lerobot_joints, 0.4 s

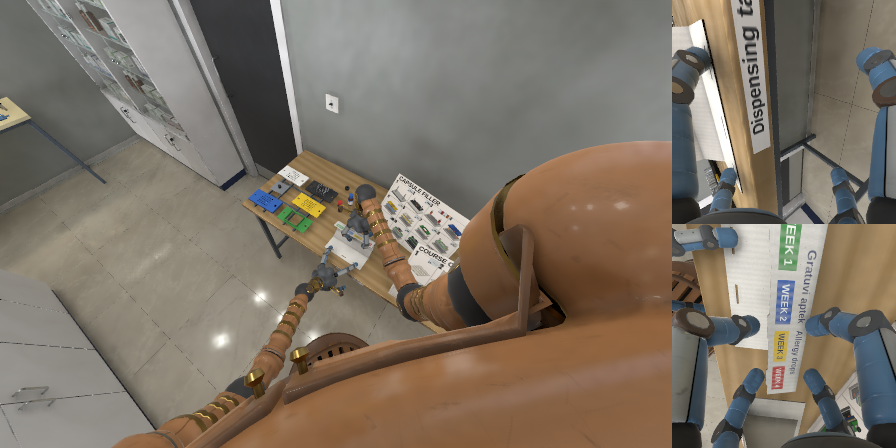R joints 69 10 -61 95 9 -105 94, 537 -362 912, -8 2 -100, -18 -98 -1, 80, tips 0 -50 179, 47 -2 178, 0 50 179, -50 0 179. L joints -33 2 -8 60 56 -20 -22, 495 -220 752, 38 -70 -61, -83 4 -56, 195, tips 0 110 179, 110 0 179, 0 -110 179, -110 0 179. Torso joints 622. Base. Head -25 57. Camera 96 -31 1853, 49 -23 -84, -42 -91 0
{"right_j1.pos": 68.6, "right_j2.pos": 9.7, "right_j3.pos": -61.1, "right_j4.pos": 95.4, "right_j5.pos": 9.5, "right_j6.pos": -104.9, "right_j7.pos": 94.4, "right_grip.pos": 41, "right_thumb_x.pos": 0.0, "right_thumb_y.pos": -49.9, "right_thumb_z.pos": 178.8, "right_index_x.pos": 47.5, "right_index_y.pos": -1.9, "right_index_z.pos": 178.2, "right_middle_x.pos": 0.1, "right_middle_y.pos": 49.7, "right_middle_z.pos": 178.6, "right_ring_x.pos": -49.6, "right_ring_y.pos": -0.1, "right_ring_z.pos": 179.2, "left_j1.pos": -33.4, "left_j2.pos": 2.5, "left_j3.pos": -7.7, "left_j4.pos": 59.7, "left_j5.pos": 55.7, "left_j6.pos": -19.9, "left_j7.pos": -21.7, "left_grip.pos": 100, "left_thumb_x.pos": 0.0, "left_thumb_y.pos": 109.7, "left_thumb_z.pos": 178.9, "left_index_x.pos": 109.7, "left_index_y.pos": 0.1, "left_index_z.pos": 178.7, "left_middle_x.pos": -0.1, "left_middle_y.pos": -109.8, "left_middle_z.pos": 178.6, "left_ring_x.pos": -109.8, "left_ring_y.pos": 0.0, "left_ring_z.pos": 178.8, "t1.pos": 622.1, "forward.pos": 0.0, "left.pos": 0.0, "turn_left.pos": 0.0, "pan.pos": -24.7, "tilt.pos": 57.0}

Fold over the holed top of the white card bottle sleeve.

{"right_j1.pos": 67.9, "right_j2.pos": 10.1, "right_j3.pos": -61.2, "right_j4.pos": 94.7, "right_j5.pos": 10.2, "right_j6.pos": -105.5, "right_j7.pos": 94.6, "right_grip.pos": 41, "right_thumb_x.pos": 0.0, "right_thumb_y.pos": -50.3, "right_thumb_z.pos": 178.6, "right_index_x.pos": 45.6, "right_index_y.pos": -9.7, "right_index_z.pos": 178.1, "right_middle_x.pos": -0.8, "right_middle_y.pos": 48.8, "right_middle_z.pos": 179.0, "right_ring_x.pos": -49.8, "right_ring_y.pos": -0.1, "right_ring_z.pos": 179.3, "left_j1.pos": -33.9, "left_j2.pos": 3.2, "left_j3.pos": -7.7, "left_j4.pos": 58.6, "left_j5.pos": 50.3, "left_j6.pos": -20.5, "left_j7.pos": -16.4, "left_grip.pos": 94, "left_thumb_x.pos": 0.0, "left_thumb_y.pos": 109.8, "left_thumb_z.pos": 178.8, "left_index_x.pos": 86.1, "left_index_y.pos": 3.2, "left_index_z.pos": 184.7, "left_middle_x.pos": -2.2, "left_middle_y.pos": -88.7, "left_middle_z.pos": 185.5, "left_ring_x.pos": -109.9, "left_ring_y.pos": 0.0, "left_ring_z.pos": 178.8, "t1.pos": 621.1, "forward.pos": 0.0, "left.pos": 0.0, "turn_left.pos": 0.0, "pan.pos": -24.7, "tilt.pos": 57.0}
